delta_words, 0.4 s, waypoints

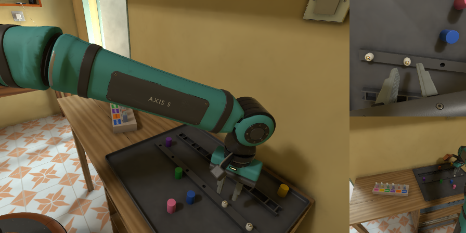R 163 435 348, 0 100 0, -85 0 52, 31. Camera 1278, 2 51 86, 100 -5 0

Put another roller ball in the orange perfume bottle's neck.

R down 42 tipaway 0
